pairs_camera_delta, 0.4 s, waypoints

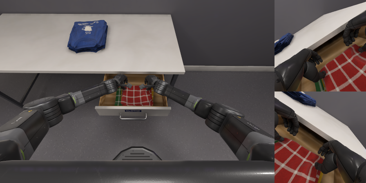R 68 -40 878, -19 39 90, -10 -92 38, 32, tips 15 24 124, 21 70 125, 4 70 125, -13 71 122, -28 73 109. L -84 -45 878, 19 39 90, -11 92 -38, 32, tips 15 -24 124, 21 -70 125, 4 -70 125, -12 -71 122, -28 -73 109. Base. Head 0 57. Camera 1470, 0 -54 -84

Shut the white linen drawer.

R: position x=+3 y=-14 z=-10 rotation rx=+0.3 ry=+0.0 rz=+0.0 grip=+2 thumb thumb_x=+0 thumb_y=+0 thumb_z=+0 index index_x=+0 index_y=+0 index_z=+0 middle middle_x=+0 middle_y=+0 middle_z=+0 ring ring_x=+0 ring_y=+0 ring_z=+0 little little_x=+0 little_y=+0 little_z=+0 | L: position x=-3 y=-12 z=-11 rotation rx=+0.0 ry=+0.0 rz=+0.0 grip=+2 thumb thumb_x=+0 thumb_y=+1 thumb_z=+0 index index_x=+0 index_y=+0 index_z=+0 middle middle_x=+0 middle_y=+0 middle_z=+0 ring ring_x=+0 ring_y=+0 ring_z=+0 little little_x=+0 little_y=+0 little_z=+0 | base forward=+0 left=-1 turn_left=+0.0 | head pan=-0.1 tilt=-0.1
